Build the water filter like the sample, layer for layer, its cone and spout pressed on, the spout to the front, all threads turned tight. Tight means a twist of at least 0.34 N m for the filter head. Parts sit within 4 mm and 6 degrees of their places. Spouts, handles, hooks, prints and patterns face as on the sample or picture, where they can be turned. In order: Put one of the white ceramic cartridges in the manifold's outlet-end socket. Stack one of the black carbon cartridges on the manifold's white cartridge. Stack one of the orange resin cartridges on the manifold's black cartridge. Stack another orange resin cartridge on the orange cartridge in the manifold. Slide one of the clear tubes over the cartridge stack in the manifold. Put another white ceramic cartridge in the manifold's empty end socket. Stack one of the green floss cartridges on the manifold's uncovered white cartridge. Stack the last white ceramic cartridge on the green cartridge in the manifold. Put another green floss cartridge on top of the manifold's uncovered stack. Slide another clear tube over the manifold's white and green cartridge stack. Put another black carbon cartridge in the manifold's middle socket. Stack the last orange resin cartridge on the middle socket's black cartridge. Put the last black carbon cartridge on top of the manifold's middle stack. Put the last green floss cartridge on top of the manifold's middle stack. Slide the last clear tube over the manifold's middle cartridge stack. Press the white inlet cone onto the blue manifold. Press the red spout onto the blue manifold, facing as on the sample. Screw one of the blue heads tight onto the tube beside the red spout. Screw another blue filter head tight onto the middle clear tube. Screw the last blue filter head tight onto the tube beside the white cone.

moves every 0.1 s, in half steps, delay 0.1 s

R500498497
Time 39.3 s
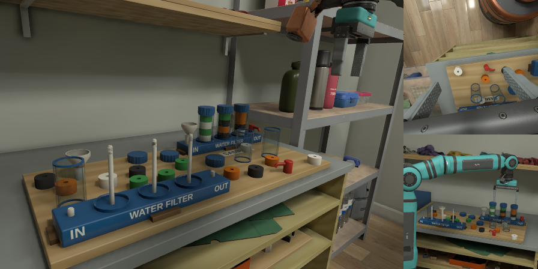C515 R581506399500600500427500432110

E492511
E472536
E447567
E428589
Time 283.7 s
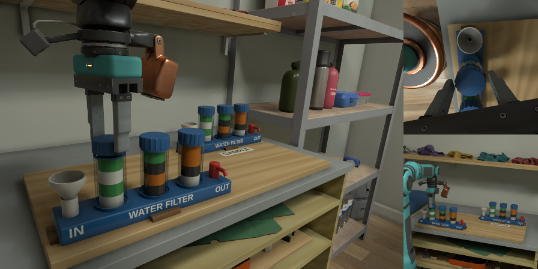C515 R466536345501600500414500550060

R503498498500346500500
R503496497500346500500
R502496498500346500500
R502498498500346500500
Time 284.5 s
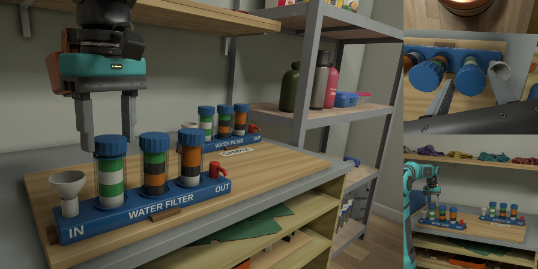C515 R466536344501600500458501409060

R502498499498344501500
R502498500498346500500
R502498500500346500500
R502498500500346500500
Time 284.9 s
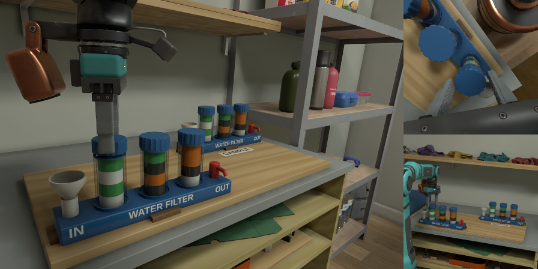C515 R466536344500600500540500408060

R503498499500346500500
R501498498498346499500
R500498500499346499500
R500498500499346498500
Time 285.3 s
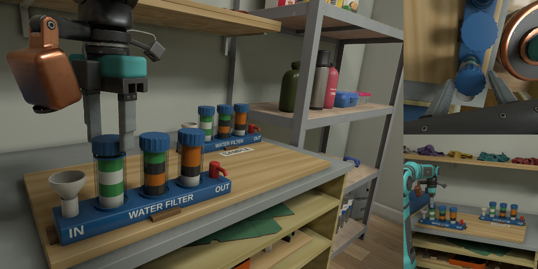C515 R466536344500600500591500458060

R500498500500346500500
R502498500500352500500
R500498498500392500500
R501498498500436500500
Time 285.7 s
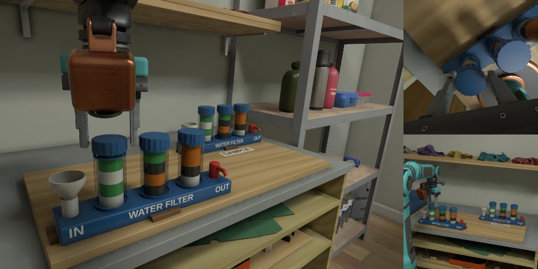C515 R466536345500600500590500544060

hold
hold
hold
hold
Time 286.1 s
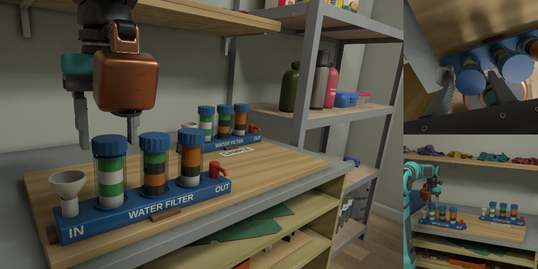C515 R466536345500600500584500554060

R503498499500548500482
R503498499500594500500
R503498499500632500500
R503498499500648500500
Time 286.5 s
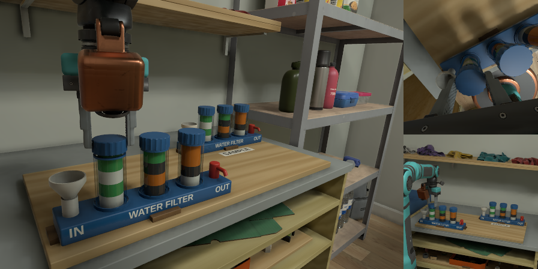C515 R466536345500600500598500520049

R502498498500652500500
R502498498500654500492
R502498498502654500500
R501498497502654499500
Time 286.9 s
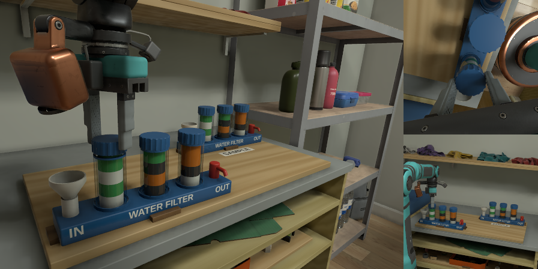C515 R466536345500600500587500451049

R502498499500654500500
R501498499501656501500
R501498498502656501500
R501498498502656501500
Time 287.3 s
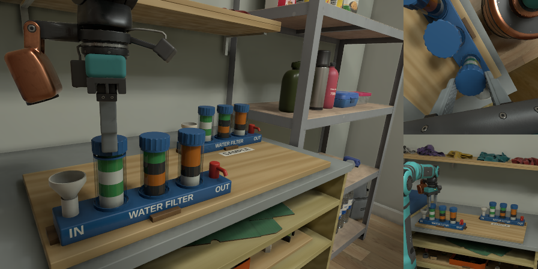C515 R466536345500600500522500402049

R500498498502654500500
R502498498502654500500
R501498497502654499500
R501498497502654499500
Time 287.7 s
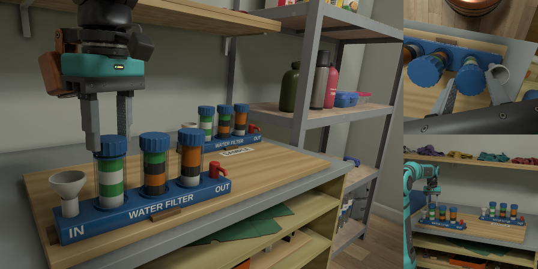C515 R466536345500600500434500425049

R500498497502654499500
R501498498503654500500
R501498498503654499500
R500498498502654498500
